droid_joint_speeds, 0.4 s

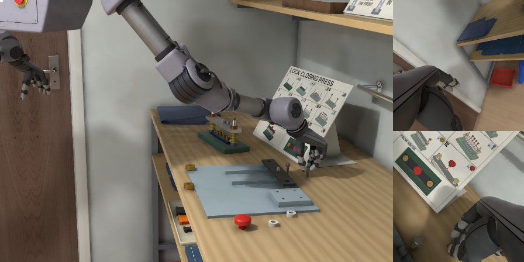R joints 7 38 58 29 -34 15, 456 -650 36, 3 -3 -100, 88 -48 4, 8, tips 15 33 125, 21 57 126, 5 55 126, -11 40 66, -27 38 59. L joints -34 33 137 11 -63 26, 320 340 175, 0 0 -100, -100 0 0, 96, tips 15 12 123, 26 -105 124, 5 -106 125, -16 -106 122, -40 -102 103. Torso joints 605. Base. Camera -1105 -1124 589, 84 47 -27, 49 -87 1

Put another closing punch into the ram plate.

[-0.01, 0.01, 0.03, -0.01, -0.02, 0.03, 1.00, 0.002, 0.033, -0.009, 0.000, -0.002, -0.003, 0.000, 0.000, -0.006, 0.000, 0.000, -0.007, 0.000, 0.000, -0.006, 0.00, 0.00, 0.00, 0.00, 0.00, 0.00, 0.00, 0.000, 0.000, 0.000, 0.000, 0.000, 0.000, 0.000, 0.000, 0.000, 0.000, 0.000, 0.000, 0.000, 0.000, 0.000, 0.000, 0.000, 0.000, 0.000]
